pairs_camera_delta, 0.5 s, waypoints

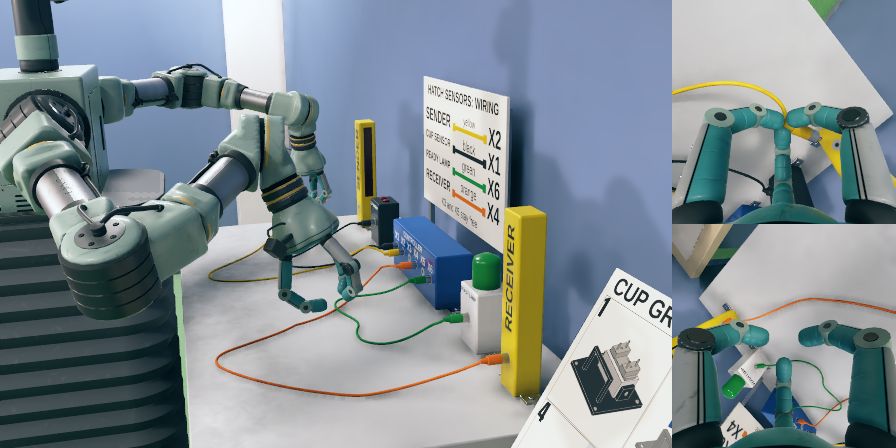R 6 105 1054, 45 88 13, -55 16 82, 34, tips 0 -25 133, 21 12 132, -21 12 133. L -58 -48 1879, 12 89 43, 13 -45 88, 5, tips 0 11 133, 7 -5 132, -9 -7 133. Base. Camera 530, -3 -96 -27

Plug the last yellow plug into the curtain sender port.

R: position x=+0 y=+1 z=-1 rotation rx=+0.5 ry=-0.1 rz=+0.3 grip=-1 thumb thumb_x=+0 thumb_y=+0 thumb_z=+0 index index_x=+0 index_y=+0 index_z=+0 middle middle_x=+0 middle_y=+0 middle_z=+0 | L: position x=+44 y=+20 z=+17 rotation rx=+0.7 ry=+6.4 rz=+6.0 grip=-2 thumb thumb_x=+0 thumb_y=-2 thumb_z=-2 index index_x=+0 index_y=+0 index_z=+0 middle middle_x=+1 middle_y=+2 middle_z=-1 | base forward=+0 left=+0 turn_left=+0.0
